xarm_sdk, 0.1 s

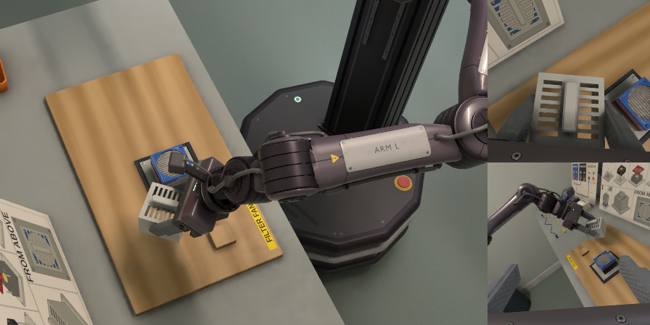R 383 -221 342, 53 79 -31, 67 -62 -41, 110. L 657 68 120, 29 -55 -79, -89 -46 -1, 67. Base. Camera 1061 514 1276, -41 -31 -86, -69 72 7
right.set_servo_cartesian([382.7, -220.8, 342.2, -126.7, -59.1, -1.5])
right.set_gripper_position(850)
left.set_servo_cartesian([656.5, 67.7, 119.8, -179.6, -38.0, -63.1])
left.set_gripper_position(518)
base.move(0.0, 0.0, 0.0)

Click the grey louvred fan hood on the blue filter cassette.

right.set_servo_cartesian([382.8, -221.0, 342.1, -126.7, -59.1, -1.5])
left.set_servo_cartesian([628.0, 51.9, 135.1, -179.6, -38.0, -53.6])
left.set_gripper_position(441)
